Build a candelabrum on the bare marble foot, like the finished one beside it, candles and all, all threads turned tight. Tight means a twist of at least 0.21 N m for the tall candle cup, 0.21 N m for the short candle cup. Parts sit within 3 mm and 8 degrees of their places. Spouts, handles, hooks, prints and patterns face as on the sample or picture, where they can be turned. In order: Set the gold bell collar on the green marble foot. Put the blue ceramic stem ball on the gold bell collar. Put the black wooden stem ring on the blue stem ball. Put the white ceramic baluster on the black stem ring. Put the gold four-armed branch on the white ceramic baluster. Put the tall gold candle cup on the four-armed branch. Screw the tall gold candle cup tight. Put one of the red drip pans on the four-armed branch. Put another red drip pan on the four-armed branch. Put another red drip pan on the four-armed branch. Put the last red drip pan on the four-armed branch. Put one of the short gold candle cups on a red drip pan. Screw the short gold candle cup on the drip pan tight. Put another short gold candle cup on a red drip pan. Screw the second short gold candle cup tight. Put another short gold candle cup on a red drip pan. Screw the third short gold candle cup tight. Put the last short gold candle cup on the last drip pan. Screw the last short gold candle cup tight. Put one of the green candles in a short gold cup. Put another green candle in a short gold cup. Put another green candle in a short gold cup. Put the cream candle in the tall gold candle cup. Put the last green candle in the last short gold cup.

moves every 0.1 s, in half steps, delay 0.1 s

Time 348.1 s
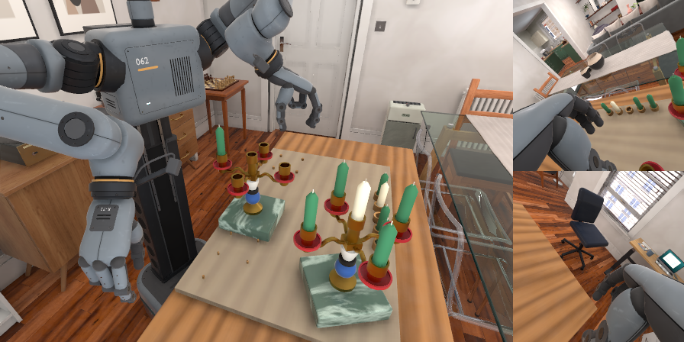C531 R444593322500600500501500400028t516516623i526576625m506543575r487540567e358518354 L522561406504600499403503475053t516488624i527418624m506419625r487460567e510481481

L602502511500506500500
L600510516500504500500
L601518522500504500500
L597530527500504500500
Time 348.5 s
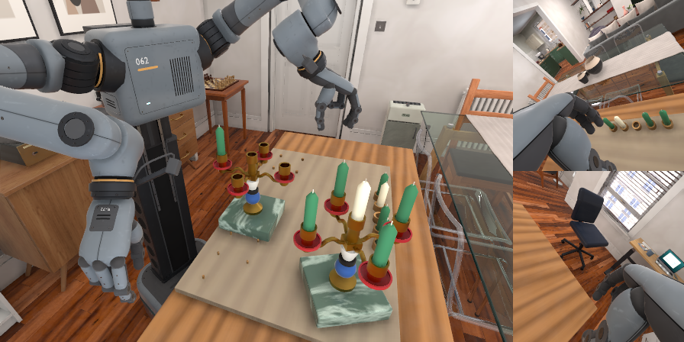C531 R444593322500600500501500400028t516516623i526576625m506543575r487540567e358518354 L544563409503600499402503478053t516488624i527418624m506419625r487460567e515485488

L591542530500504500500
L586552532500506500500
L578558534498506501500
L575562538498504501500
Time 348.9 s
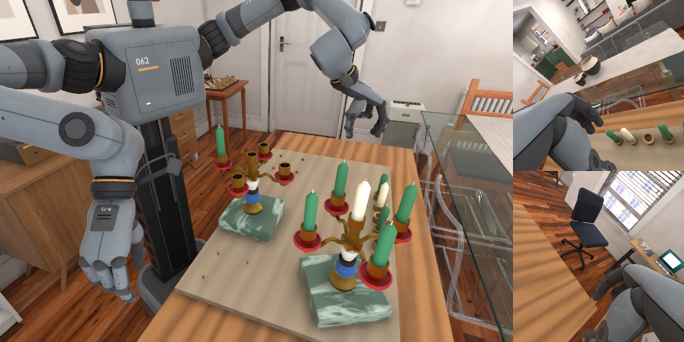C531 R444593322500600500501500400028t516516623i526576625m506543575r487540567e358518354 L564573416502600500402502482053t516488624i527418624m506419625r487460567e521491493

L575564538500504500500e516532510
L575566538500504500500e515534503
L572566535501504502500
L566564533500504500500
